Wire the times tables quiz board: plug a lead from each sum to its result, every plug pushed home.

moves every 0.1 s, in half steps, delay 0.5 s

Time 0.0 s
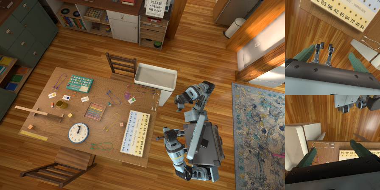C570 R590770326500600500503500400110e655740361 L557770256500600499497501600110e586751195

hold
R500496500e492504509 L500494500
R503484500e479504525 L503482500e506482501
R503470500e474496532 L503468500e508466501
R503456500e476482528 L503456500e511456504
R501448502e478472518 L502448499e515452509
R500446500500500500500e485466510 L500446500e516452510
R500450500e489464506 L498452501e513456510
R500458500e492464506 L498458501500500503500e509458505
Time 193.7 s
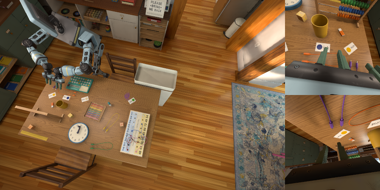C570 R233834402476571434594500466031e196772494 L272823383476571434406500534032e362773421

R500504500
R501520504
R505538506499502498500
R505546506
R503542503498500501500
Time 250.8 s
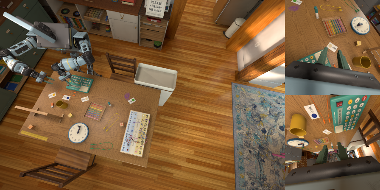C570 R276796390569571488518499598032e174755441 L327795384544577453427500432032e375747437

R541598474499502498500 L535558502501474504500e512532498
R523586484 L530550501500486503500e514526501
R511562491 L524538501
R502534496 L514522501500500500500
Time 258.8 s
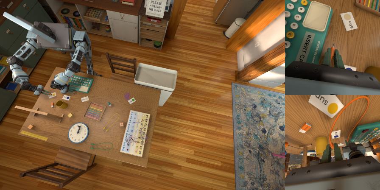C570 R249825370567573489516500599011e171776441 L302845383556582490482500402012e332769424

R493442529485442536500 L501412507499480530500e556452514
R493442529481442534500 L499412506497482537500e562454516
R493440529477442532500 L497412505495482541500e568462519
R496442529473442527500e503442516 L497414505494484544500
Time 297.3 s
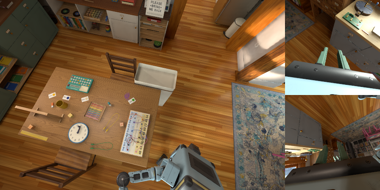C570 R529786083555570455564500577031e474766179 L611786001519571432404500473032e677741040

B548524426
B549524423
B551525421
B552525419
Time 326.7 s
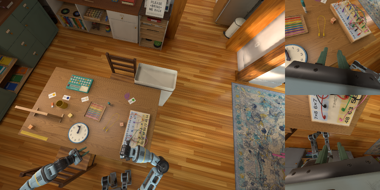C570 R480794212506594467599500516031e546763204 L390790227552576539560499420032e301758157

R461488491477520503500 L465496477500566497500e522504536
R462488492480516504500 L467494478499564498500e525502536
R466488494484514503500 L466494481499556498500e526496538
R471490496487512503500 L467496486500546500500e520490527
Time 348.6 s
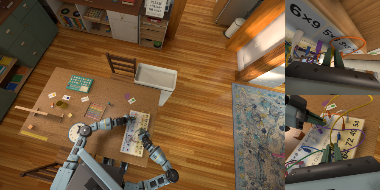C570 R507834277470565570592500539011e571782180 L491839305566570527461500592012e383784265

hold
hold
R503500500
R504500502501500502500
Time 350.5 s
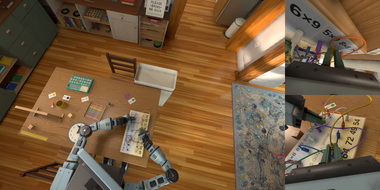C570 R507837277469563571592500539011e571783179 L491839305566570527461500592012e383784265

R500524497
hold
R500518497
hold
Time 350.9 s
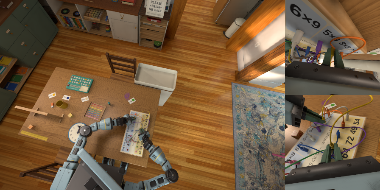C570 R507838277469563572592500539011e570784179 L491839305566570528461500592012e383784265

hold
R500508497
R500498497
R500496497
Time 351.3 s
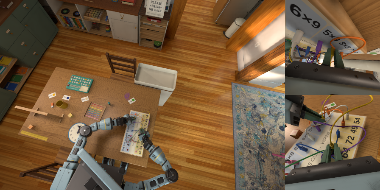C570 R507839277469562572592500539011e570783179 L491839305566570528461500592012e383784265

hold
hold
R499498498 L499498498500500500500
hold
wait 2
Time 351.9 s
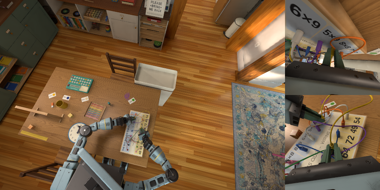C570 R507839277470564571592500539011e570783180 L491839305566570527461500592012e383784265

R500500500 L500500500
hold
hold
hold
R500500500500500500511 L500500500500500500510
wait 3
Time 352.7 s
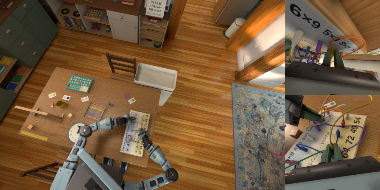C570 R507839277470564571592500539011e570783180 L491839305566570527461500592012e383784265

R501496494 L496496498
R506482479 L481478493
R514462460 L464458485
R520438442 L449434480
R525422436500500500510 L441418476500500500510
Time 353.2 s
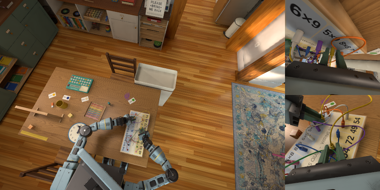C570 R507839277470564571592500539022e570783180 L491839305566570527461500592022e383784265

R526412437 L441406476
R522408442 L447404476
R517406452 L456402482e448438496
R513412463 L464408485
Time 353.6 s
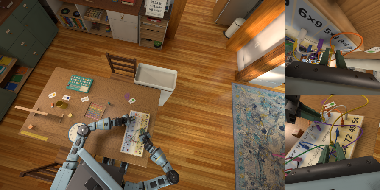C570 R509835273470564571592500539022e572781175 L487835303566570527461500592022e378781267

R510426474 L477424491
R506446485 L486448493
R503472495 L495472497
R502492499
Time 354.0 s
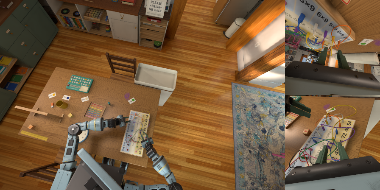C570 R514817260470564571592500539032e574774157 L475816298566570528461500592032e363771268

hold
hold
hold
hold
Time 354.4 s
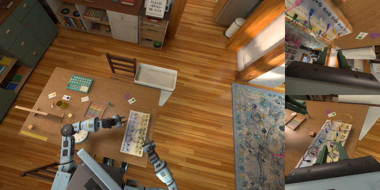C570 R517801254470564571592500539032e573771149 L469800296566570528461500592032e357761267

R501500502
R503500503
hold
hold
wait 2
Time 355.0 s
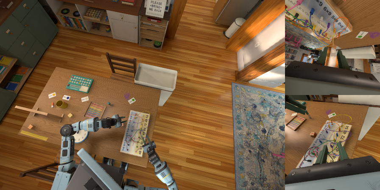C570 R517800254470564571592500539032e573771149 L469799296566570527461500592032e357761267

hold
hold
hold
hold
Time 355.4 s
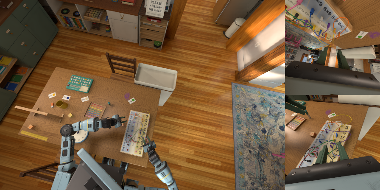C570 R517800254470564571592500539032e573771149 L469799296566570527461500592032e357761267

hold
hold
hold
hold
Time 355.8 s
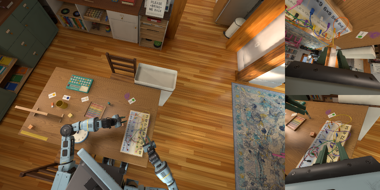C570 R517800254470564571592500539032e573771149 L469799296566570527461500592032e357761267

hold
hold
hold
hold
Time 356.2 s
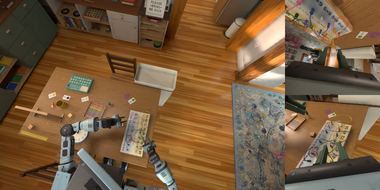C570 R517800254470564571592500539032e573771149 L469799296566570527461500592032e357761267

done
